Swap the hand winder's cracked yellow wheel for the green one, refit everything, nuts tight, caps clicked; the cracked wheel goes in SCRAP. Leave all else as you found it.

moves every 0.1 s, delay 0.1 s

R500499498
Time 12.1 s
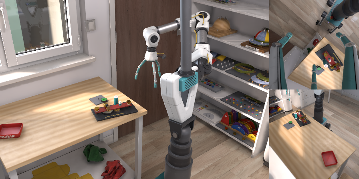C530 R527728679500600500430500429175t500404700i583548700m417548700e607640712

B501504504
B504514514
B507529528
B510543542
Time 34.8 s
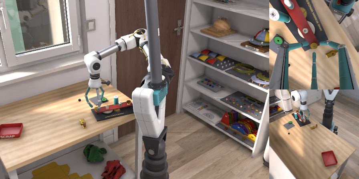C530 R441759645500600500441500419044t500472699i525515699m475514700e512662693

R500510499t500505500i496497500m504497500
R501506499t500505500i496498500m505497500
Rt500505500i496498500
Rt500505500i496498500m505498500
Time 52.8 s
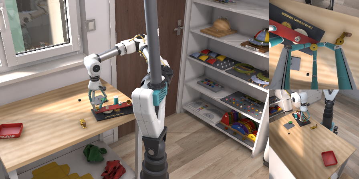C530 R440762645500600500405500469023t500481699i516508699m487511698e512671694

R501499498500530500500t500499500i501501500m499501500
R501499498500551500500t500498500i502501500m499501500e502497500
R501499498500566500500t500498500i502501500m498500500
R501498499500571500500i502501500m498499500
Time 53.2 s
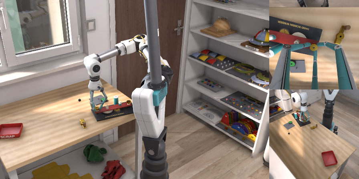C530 R441762645500600500400500499028t500478699i517509699m486514699e512671694

R501499499500572500500e503499501
R500499499500572500500t500501500
R500499499500573500500t500501500
R500498498500573500500t500500499i502501500m498500500e503499501
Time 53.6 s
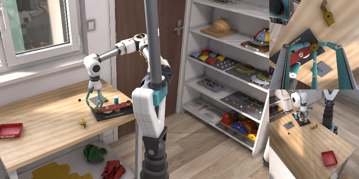C530 R441762645501600500434500575031t500477699i519510699m484513699e511670694

R501498499500573501500t500499500
R501498499500572501500e503497500
R501499499500572500500i501501500m499500500
R500499499500573500500m498499500e502495500
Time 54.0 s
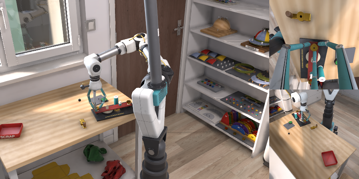C530 R441761645500600500516500599033t500477699i521511700m482513699e512669694

R500499498500573500500t500499501m498499501
R500498498500573500500
R501499498500573500500t500499500e501499500
R500499499500573500500m499500500
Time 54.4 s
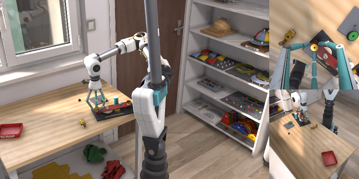C530 R441761644500600500586500551036t500476700i521512700m480512699e512668694

R500499499500572500500e500495499
R501499499500572500500
R501499499500572500500
R501499499500573500500e500496499
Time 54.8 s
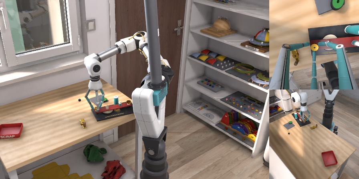C530 R440762645500600500594500467036t500475699i521512700m479512700e512666693

R500498498500573500500
R500498498500573500500
R500499498500573500500e500498500
R500499499500573500500
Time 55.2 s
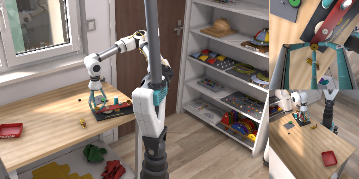C530 R440761645500600500535500406036t500475699i521512700m479512700e511665693

R500499499500572500500e501495500
R501498499500568500500
R501499499500548500500
R500499499500525500500
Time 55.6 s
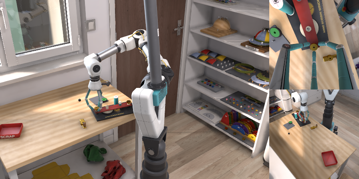C530 R441762645500600500451500413036t500475699i521512700m479512700e511663692

R500499499
hold
hold
R501499499t500502500i497499500m502498500
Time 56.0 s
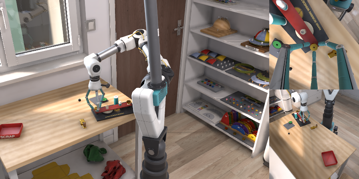C530 R441761645500600500433500426036t500475699i521512700m479512700e511663692

Rt500505500i495498500m504497500
R501499499500499500500m504497500
R501499499500498500500t500505500i496497500m505498500
R501499498500497500500t500499500i496497500m505498500
R501499498500492500500t500499500i500499500m505498500
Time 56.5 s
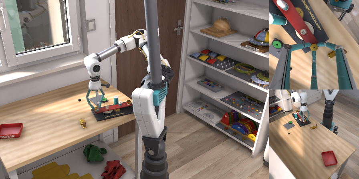C530 R441762645500600500434500425027t500479700i517510700m483509700e511663692

R501499498500472500500t500504499i495497498m505498498
R501499499500450500500t500510497i489494496m511495496e502504502
R501499499500435500500t500511497i488493496m512495495
R501499499501429500500t500509498m513495496
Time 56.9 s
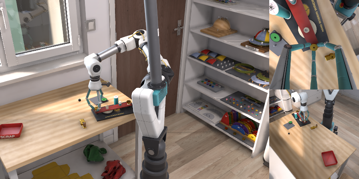C530 R441762645500600500458500409025t500480699i515510699m483508700e511664693

R501498498501428500500t500508498m513496496e502506502
R501498498500427500500i490492496
R500498499500427500500e502503501
R500499499500427500500
